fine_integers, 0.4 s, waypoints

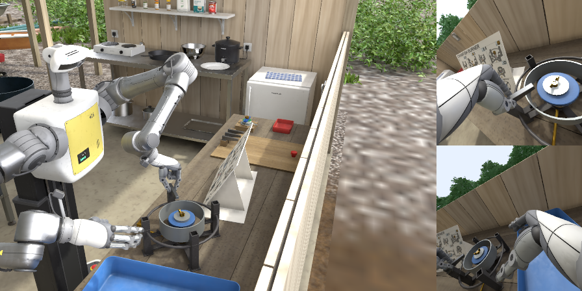R 437 -356 251, 20 84 -50, 97 -24 0, 104, tips 9 -10 133, 25 113 135, 7 113 135, -11 113 131. L 468 -23 175, 6 -2 -100, -80 -60 -4, 0, tips 17 -40 134, 17 -61 136, 7 -49 68, -11 -47 60. Base. Camera 875 -1102 933, -19 87 -45, 97 23 3
43677,-35624,25053,-18008,-14104,-10374,10370,872,-1037,13282,2482,11258,13480,658,11301,13516,-1139,11343,13127,46813,-2306,17520,-28010,13957,-1013,0,1682,-4015,13424,1717,-6144,13575,722,-4884,6771,-1092,-4694,6032,0,0,0

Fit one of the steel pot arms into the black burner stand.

43655,-35612,25069,-18007,-14106,-10378,10348,832,-1019,13244,2491,11222,13493,657,11282,13493,-1140,11305,13136,46799,-2319,17084,-28004,13964,-1031,0,1879,-7503,11732,2397,-2749,11715,718,-4806,6773,-1091,-4702,6034,-1,-24,-1
